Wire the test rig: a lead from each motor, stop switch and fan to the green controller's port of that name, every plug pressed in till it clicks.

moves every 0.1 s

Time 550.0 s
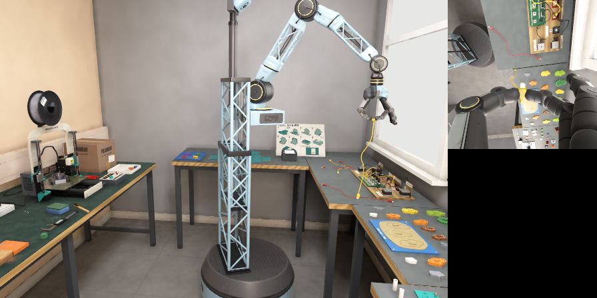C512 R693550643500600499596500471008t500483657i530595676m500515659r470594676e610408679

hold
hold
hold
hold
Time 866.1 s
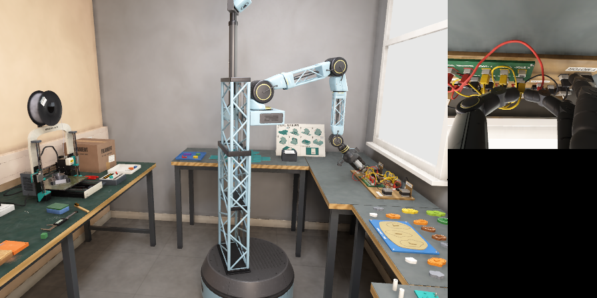C512 R731644734570571493513498599006t500483659i530598675m500512660r470599675e671479736

Rt500514491i500494503m500481489r500494503
Rt500510493i500493503m500486492r500493503
R500502500497502501500i500497502m500487493r500496502
R500503501494504501500r500499500
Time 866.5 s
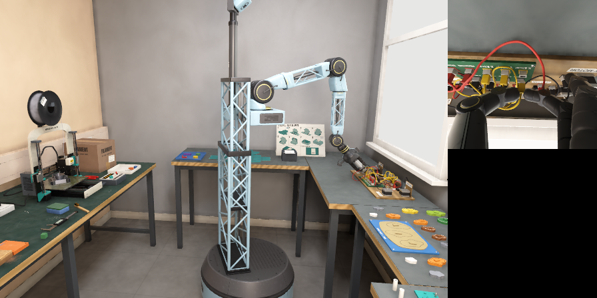C512 R731644734569572490514501599006t500483659i530592677m500512660r470592677e670479738

R499504503493504501500t500511493i500502499m500485492r500501499
R499505502494503501500t500513491m500482489r500502499
Rt500513492m500481489r500501500
R500502500499501500500t500511494i500499500m500485492
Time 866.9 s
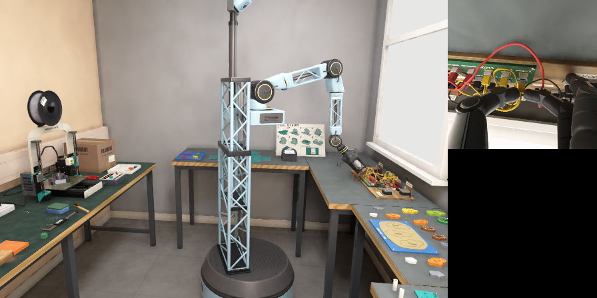C512 R731646734568571483518507598006t500483659i530594677m500512660r470594677e668481747

Ri500500501
Ri500501500
Rr500500499
hold
R500500499502500500500
